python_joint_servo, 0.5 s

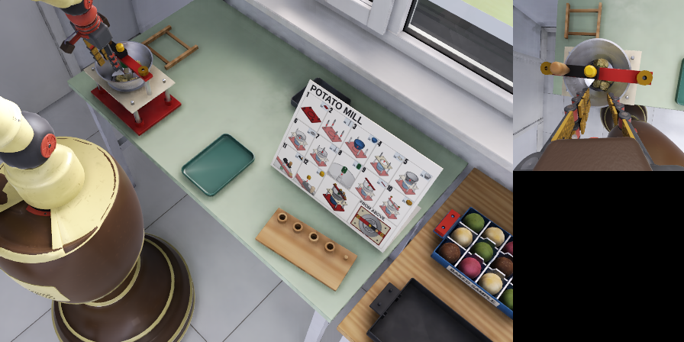R joints -5 -17 34 124 5 27 17, 425 45 237, 22 6 -97, -28 -95 -12, 37. Torso joints 181. Base. Camera -389 -692 1254, 50 18 -85, 33 -94 0
arm.servo_j([-0.082, -0.304, 0.591, 2.158, 0.096, 0.471, 0.302])
arm.gripper.move(0.037)
torso.move(0.181)
base.move(0.000, 0.000, 0.000)

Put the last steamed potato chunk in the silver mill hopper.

arm.servo_j([-0.155, -0.285, 0.445, 2.083, 0.007, 0.899, 0.581])
arm.gripper.move(0.080)
